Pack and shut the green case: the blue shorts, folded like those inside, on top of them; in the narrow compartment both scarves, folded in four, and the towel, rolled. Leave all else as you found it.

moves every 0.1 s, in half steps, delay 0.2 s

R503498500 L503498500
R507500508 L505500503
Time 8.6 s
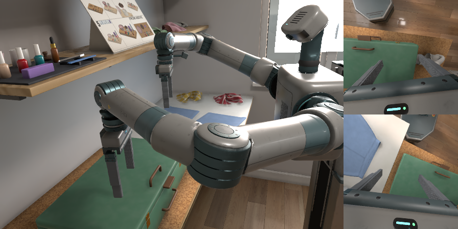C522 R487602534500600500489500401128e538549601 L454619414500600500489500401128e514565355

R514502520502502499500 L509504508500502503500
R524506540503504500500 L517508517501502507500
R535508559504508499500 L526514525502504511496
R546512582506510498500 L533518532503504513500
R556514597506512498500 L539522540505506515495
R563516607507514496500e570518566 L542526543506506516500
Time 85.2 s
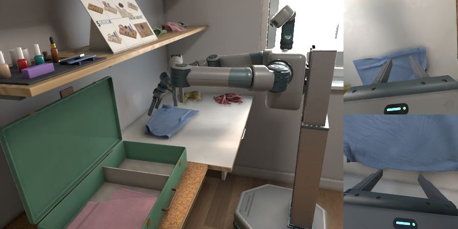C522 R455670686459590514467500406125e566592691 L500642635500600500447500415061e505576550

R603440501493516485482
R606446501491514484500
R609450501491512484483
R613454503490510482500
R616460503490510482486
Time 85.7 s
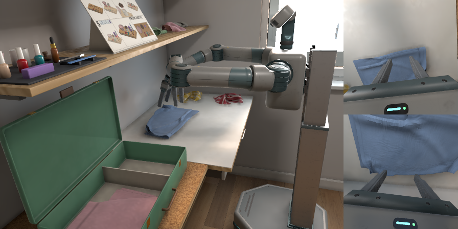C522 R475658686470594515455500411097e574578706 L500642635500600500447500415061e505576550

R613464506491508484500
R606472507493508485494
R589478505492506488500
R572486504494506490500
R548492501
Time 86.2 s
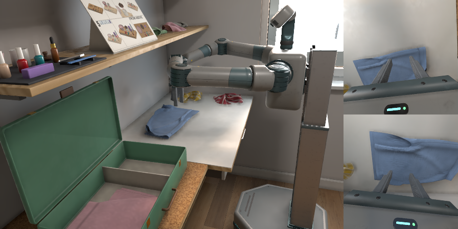C522 R496650687480597512449500414060e584570719 L500642635500600500447500415061e505576550

hold
hold
R504496499
hold
hold
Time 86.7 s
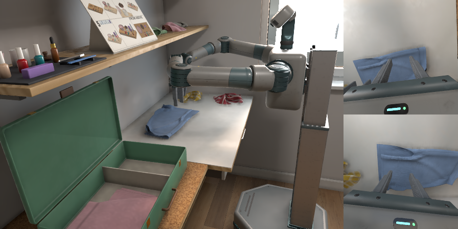C522 R506649688485598510447500415060e589569724 L500642635500600500447500415061e505576550

R504498499497504500500 L502498499
R506498500497510500500 L500498497
R507500499494518500500 L499498496
R510500499494526500497 L498498494
R510502499492532499500 L498498491
R513504500492538499500 L497498490
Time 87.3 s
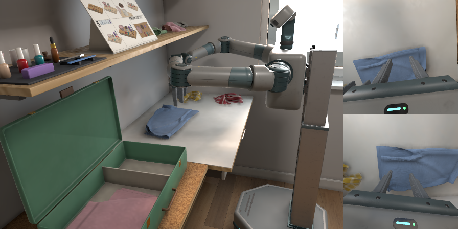C522 R506649688486599509442499419060e589569724 L500642634500600500447500415061e505576549

R513506500490542498500e500502500 L497498490
R513508500490544498497e500502500 L497498490
R511510498489544499500e498510501 L497498490
R510512499489544499500e500514503 L495498488
R510514499489544499500 L495498488
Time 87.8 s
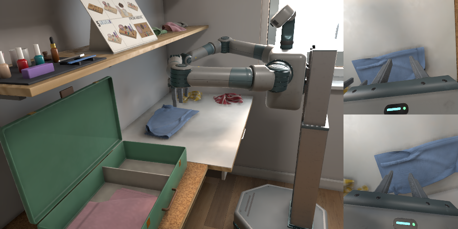C522 R508650688489599506422495437054e590569725 L499642633500600500447500415061e505576548

R510516499489544499500 L495498488
R509518498490544498500 L495498488
R509520498490544498496 L494498487
R507522499490542501500 L494498487
R507524499490542501500 L494498487
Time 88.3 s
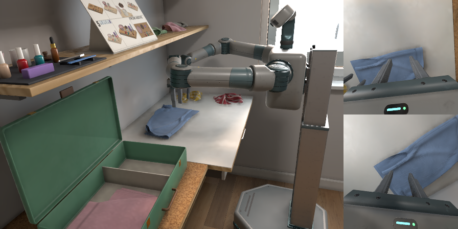C522 R510653688491600502407492464054e591572726 L498642631500600500447500415061e505576546

R507528499490544501500 L495498488
R507530499489544499497 L495498488
R504532499489544499500 L494498487
R503532497489544499500 L493498485
R503536497490544498500 L494498484
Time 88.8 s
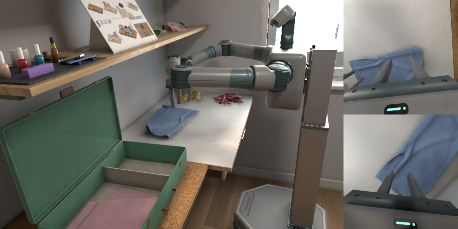C522 R511659688491600497401491493047e592575728 L496642628500600500447500415061e505576544

R504538499490544498500 L494498484
R503540500489542499500 L495498485
R504544499489542499497 L494498487
R504552499490542498500 L494498487
R502564499492540497500 L493496485
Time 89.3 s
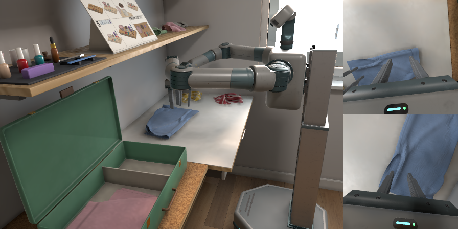C522 R511667688491599492403493524047e592581729 L494642625500600500447500415061e505576541

R502582499493536495500e487550488 L493496485
R502592499495530494500e482556482 L494498487
R502586499495524494500e484552482 L495498488
R502568499496518495500 L498498491
R502544499
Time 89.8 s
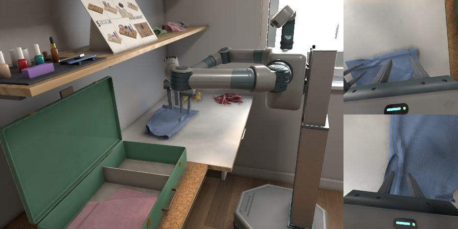C522 R511681688492599489412498547044e592589728 L493642623500600500447500415061e505577539

hold
R506530500
L497502503
hold
hold
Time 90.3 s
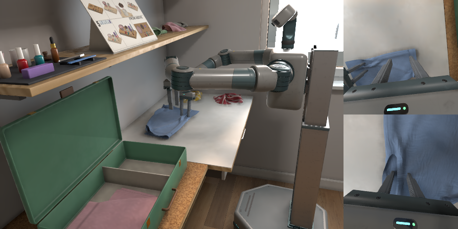C522 R510685688491599490415498553044e591592727 L493642622500600500447500415061e505577538

hold
hold
L497500503
L497500505
hold
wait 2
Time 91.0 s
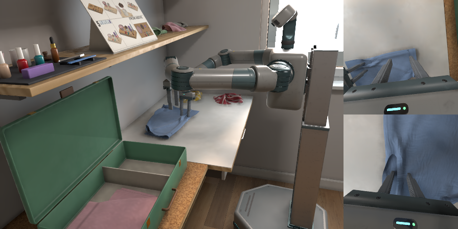C522 R510685688491599490415498553043e590592727 L492642622500600500447500415061e505577538

R509530498497500497497 L498500501
R510530497
R515530495496500495497
R516528494
R518530493496500495497
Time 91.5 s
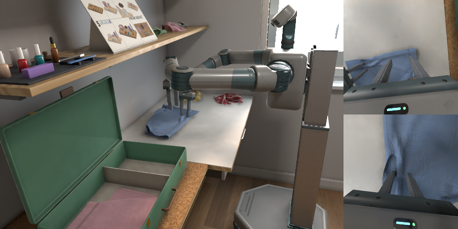C522 R510685688491599490415498553039e590592727 L492642622500600500447500415061e505577539

R519530492
R521530490496498495497
R523530490
R522530492498498494497
R523530490
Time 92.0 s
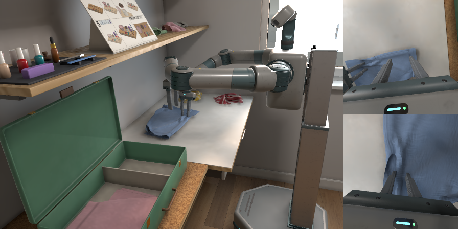C522 R511685688490599490415497553035e591592728 L492642622500600500447500415061e505577538

R522530492498500494497
R523530490
R520530493498500494497
hold
R516530494496498493497
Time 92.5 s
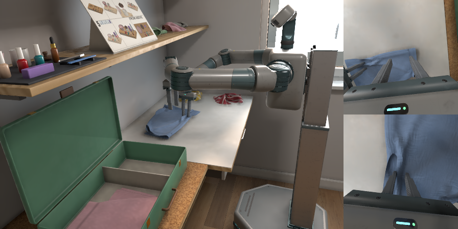C522 R512685687490599490415497553028e592592728 L492642622500600500447500415061e505577538

hold
R515530495496500495497
R515530495496500495500
R515530495498500494497
hold
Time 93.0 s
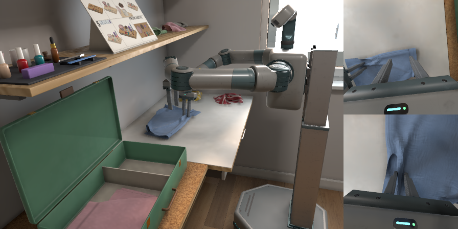C522 R512685687490599490415497553024e592592728 L492642622500600500447500415061e505577538

R515530495498498494497
hold
R515530495496498495497
R517526496
R520522496498500494497
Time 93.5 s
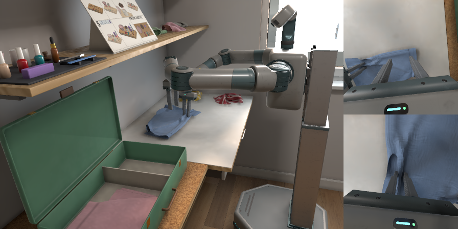C522 R512685686490599490415497553019e592592728 L492642622500600500447500415061e505577538

R525518495
R529512494498500494497
R534510494
R537508494498500494497
R540508495
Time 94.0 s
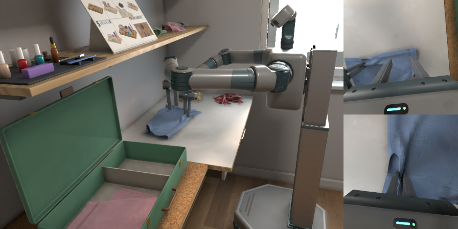C522 R514685686491599490415498553016e593591729 L492642622500600500447500415061e505577538

R541510496499500496497
R541510496
R543512498499500498497
R543514498
R540516497499498496497
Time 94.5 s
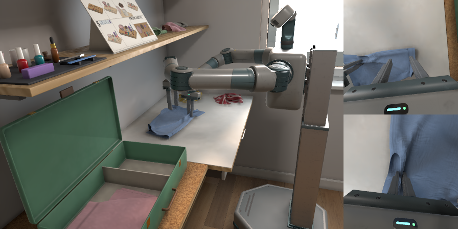C522 R520685685492599489415499553011e596591732 L492642622500600500447500415061e505577538

R536518498499498496500
R530520498
hold
R520520499
hold
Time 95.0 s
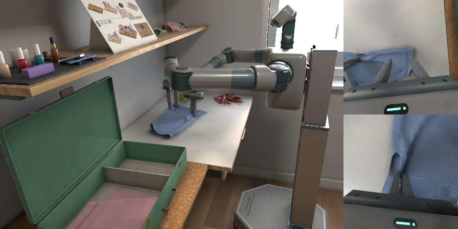C522 R525685685491599489415498553009e599590735 L492642622500600500447500415061e505577538

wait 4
R513516500
R513512500
R513504500
R511496501
R510488499
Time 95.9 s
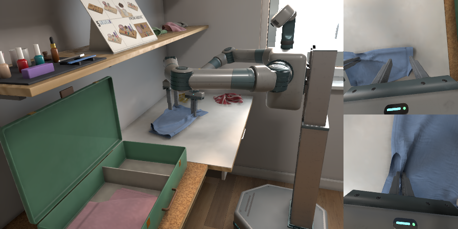C522 R526685685491599489415498553008e600590735 L492642622500600500447500415061e505577538

R507482499
R506480500
R504480499
hold
hold
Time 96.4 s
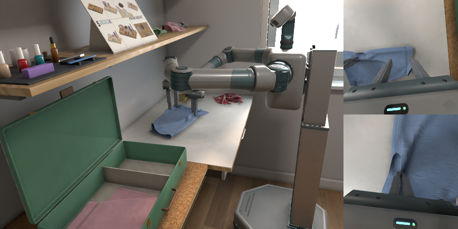C522 R527683685493599488415500553008e600589736 L492642623500600500447500415061e505577538

hold
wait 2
R500490500
R500482500e495488497
R497468500
R497458500
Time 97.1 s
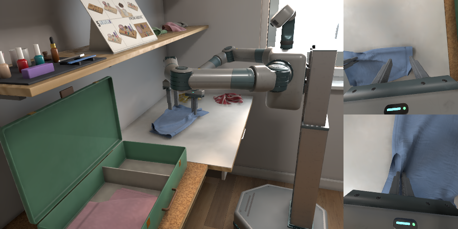C522 R527681685493599488415500553008e601588736 L492642623500600500447500415061e505577538

R497448500
R499440498
R503436497
R506436495
R516440489
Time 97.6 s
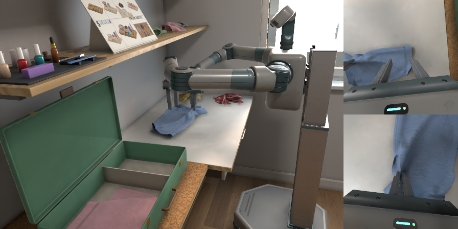C522 R526672685493599488415500553008e601583736 L492642622500600500447500415061e505577538

R526450481
R533476474
R538506473
R534534476
R530550480e497524500
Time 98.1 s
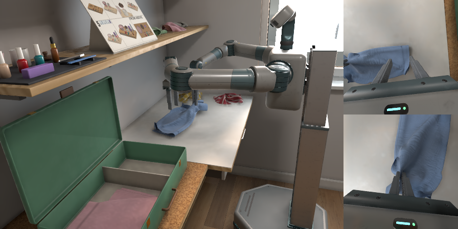C522 R529663682493599489415500553008e603578737 L492642622500600500447500415061e505577538

R522556486
R515556490
R510556494
R509552495
R506544498
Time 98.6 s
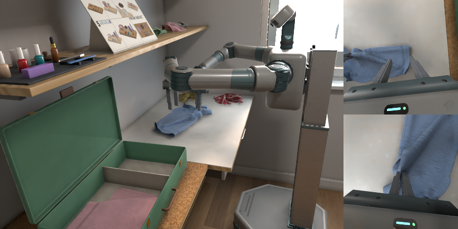C522 R534673679493599489415500553008e603582737 L492642623500600500447500415061e505577538

R504534499
R502520499
R502510499
hold
hold
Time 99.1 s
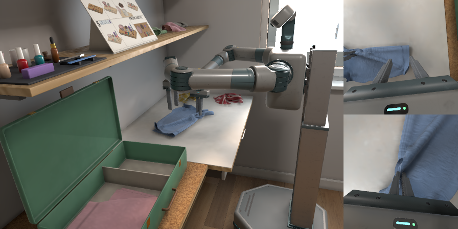C522 R535681678493599488415500553008e602587737 L492642623500600500447500415061e505577538

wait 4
R502500499
hold
hold
R503500500500500500510
hold
hold
hold
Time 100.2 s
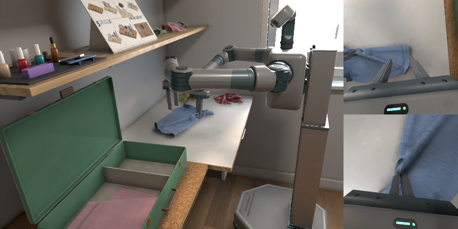C522 R535681678493599488415500553018e602587737 L492642622500600500447500415061e505577538

hold
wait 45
R500498500500500500518
hold
hold
hold
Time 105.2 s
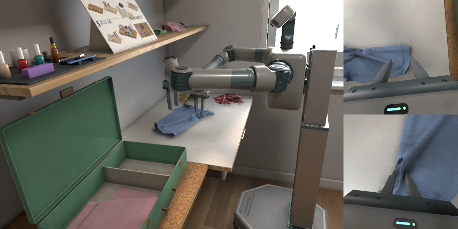C522 R535681679493599488415500553036e602587737 L492642622500600500447500415061e505577538

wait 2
R504482499
R506462500501500502508
R507436502
R505422503501498502500e511452507
R504422505501486502500
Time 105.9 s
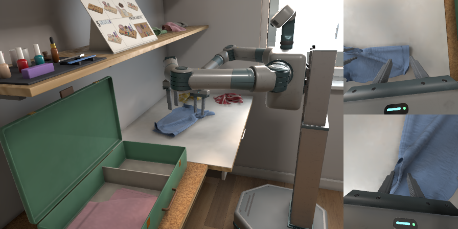C522 R535679679493599489415500553044e603586737 L492642623500600500447500415061e505577538

R505432506503472500500
R504442507503460500500
R504448507503456500504
R504452507504454502500
R504454507506454500503
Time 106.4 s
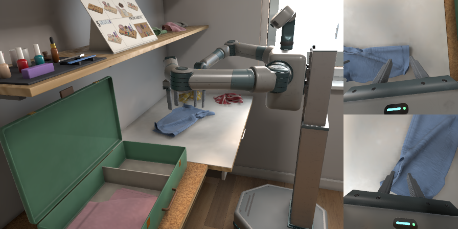C522 R536665680494599489408499540044e605578738 L492642622500600500447500415061e505577538

R504456507506452500500
R502458509506452500500
R502462509504452502500
R502464509504454502503
R502466509503454500500e496480495
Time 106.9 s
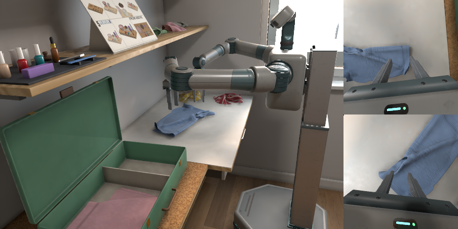C522 R536657682496599491400497508049e605574738 L492642622500600500447500415061e505577538

R499468508506454500500e491482492
R498470510506452500500e491484492
R498474510506452500503
R498476510506454500500
R498478510504454502500
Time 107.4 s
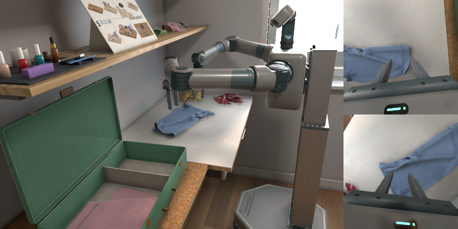C522 R535650684498600493403497476055e605570738 L492642623500600500447500415061e505577538

R498480510504454502500
R496482511504454502500
R493484511506454500500
R491486511506452500504
R491488511506452500500
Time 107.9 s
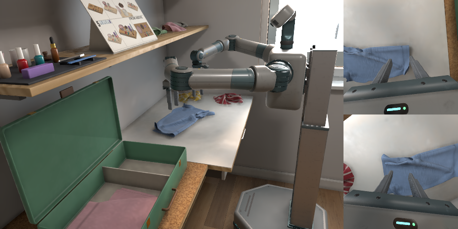C522 R534647686499600495415497447055e605569737 L492642623500600500447500415061e505577538

R491490511504454502500
R491492511504458502500
R492494509503462500500
R492496507503468500500e492496494
R494496505503476500500
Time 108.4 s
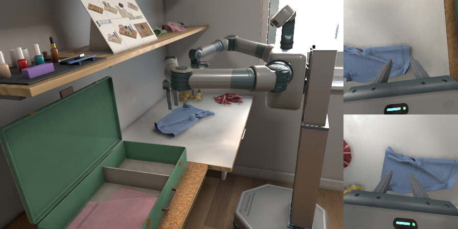C522 R532645688500600498436499423059e603569736 L492642622500600500447500415061e505577538

hold
hold
hold
R502498499500498500500
hold
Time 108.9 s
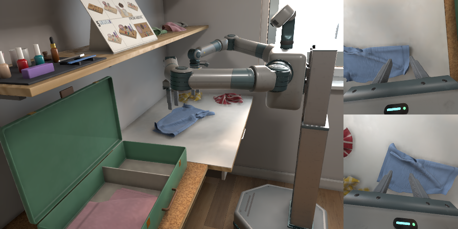C522 R531644689500600500447500415059e602568735 L492642622500600500447500415061e505577538

R502498499
hold
R501500502500500500497 L504498502500500500496
R495500510500500503500 L513502510503500500500
R486500520500502506494 L528506523506500500493
R475504535499502511500 L546516542510500499500
R465508548499502514492 L564524559513500500491e499518533
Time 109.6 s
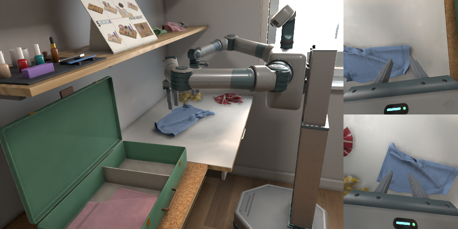C522 R531645689500600499447500415056e602568735 L492642623500600500447500415057e505577538

R456518559500502518500 L578534573516500497500
R448526566500502521491 L586542582519500497492
R444536567498502523500 L587550583521498497500
R444544561498502523491 L582554580523498496491
R446552554500502524500 L577560574523498496500
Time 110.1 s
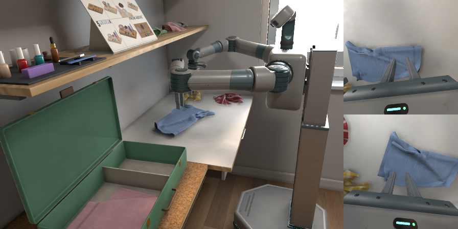C522 R523647699491600499446494416033e605571738 L504648634501600509447508415033e505581543

R448556547500502524492 L567562569523500496491
R450560537500502524500e505544506 L559566563523500496500e504560517
R452564528500502524496 L552568558523500496497
R456570519500502521500 L543572550520498496500
R461578513500502516500 L536574543516498497500
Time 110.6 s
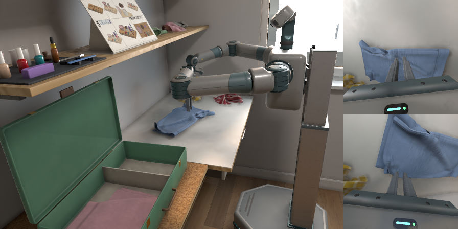C522 R512658709476597498447485417016e608580741 L518660650503597523449521417015e505591549

R468582506 L527574535
R473582502 L521572527506500500500
R480572498 L514562520
R487558500 L509548511
R493536498 L507528505
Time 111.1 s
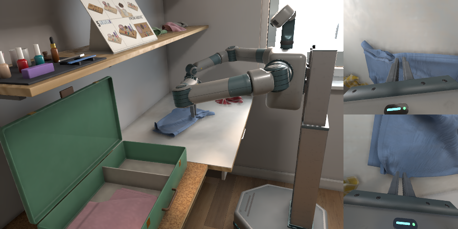C522 R504673712467594497448479417012e606590740 L524674658504594532450530419012e507603553

hold
hold
hold
hold
hold
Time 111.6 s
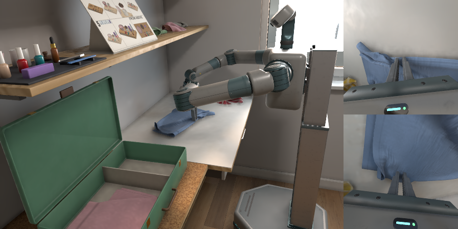C522 R503681712466594498448479417012e604594738 L526681660504594533449530419012e508607555

hold
L502498496
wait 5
R502498499
R500500500 L502500499
hold
R500502497
R500502497
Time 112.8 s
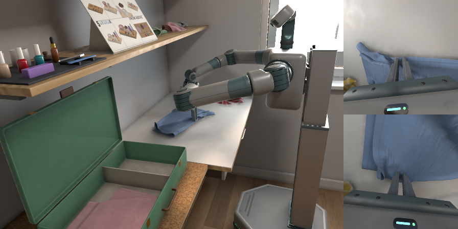C522 R503681713466594498448479417012e604594738 L526681660504594533449530419012e508607554

L502500499
hold
R500502497
hold
R499502498
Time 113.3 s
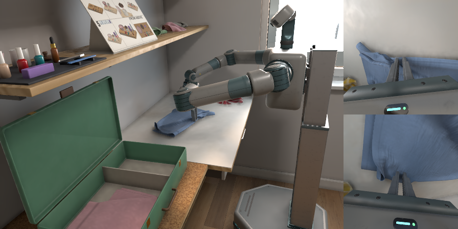C522 R502682712466594498448479417012e604595738 L526681660504594533449530419012e508608554

R500502500
L502500499
R502502499
R500500497
hold
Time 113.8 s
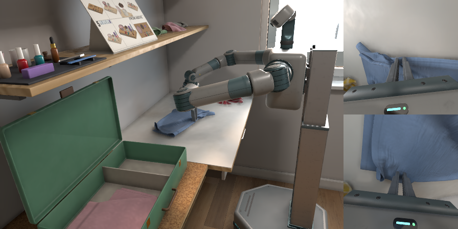C522 R502683712466594498448479417012e604595737 L526681660504594533449530419012e508608554

hold
R502498499
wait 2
R498498501
R493500504
R487500509 L500500500
R485500510
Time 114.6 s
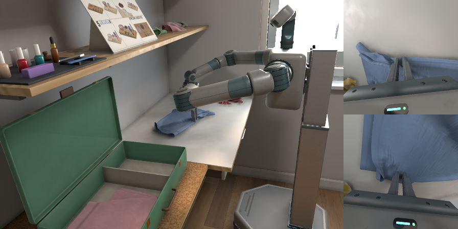C522 R502683713466594498448479417012e603596737 L526681660504594533449530419012e508608554

R484498511
R484498511
R484496511
R484496511
R485496513 L502500499
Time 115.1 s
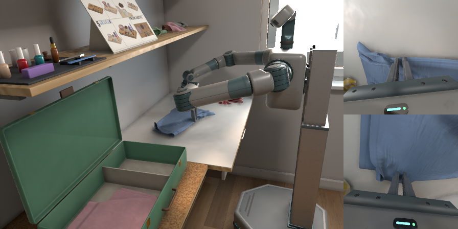C522 R498683715466594498448479417012e602596736 L525681660504594533449530419012e508608554

R485498513
R484500511
R482500510
R481500511
R482502513 L502500499
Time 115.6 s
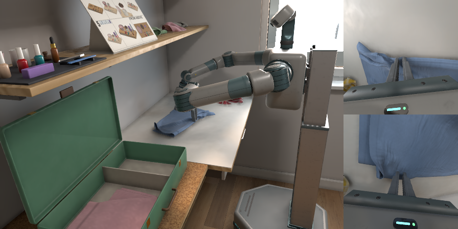C522 R495683718466594498448479417012e599597734 L526682660504594533449530419012e508608554

R482502513
R484502511
R482502510
R484500511
R485498513 L503500500
